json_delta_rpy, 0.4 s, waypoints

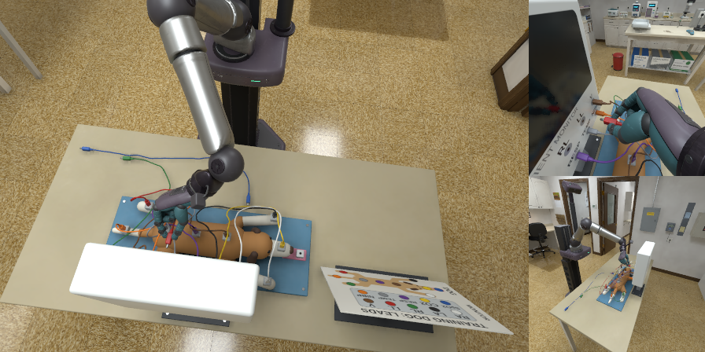R 719 -50 290, 58 -5 -81, -8 -100 0, 1, tips 17 35 124, 17 57 126, 6 45 63, -10 42 56, -22 41 51. Base. Camera 920 159 1079, -44 0 -90, -12 99 5

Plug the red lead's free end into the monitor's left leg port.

{"arm": {"position": {"x": 32.9, "y": 4.1, "z": -24.4}, "rotation": {"roll": -0.1, "pitch": -0.3, "yaw": 0.3}, "grip": 0.00, "thumb": {"thumb_x": 1.5, "thumb_y": 15.5, "thumb_z": -5.5}, "index": {"index_x": 2.0, "index_y": -16.5, "index_z": -6.5}, "middle": {"middle_x": 0.0, "middle_y": 1.0, "middle_z": -1.0}, "ring": {"ring_x": -0.1, "ring_y": 0.6, "ring_z": -0.5}, "little": {"little_x": 0.2, "little_y": 0.5, "little_z": 0.0}}, "base": {"forward": 0.2, "left": 0.1, "turn_left": 0.0}}
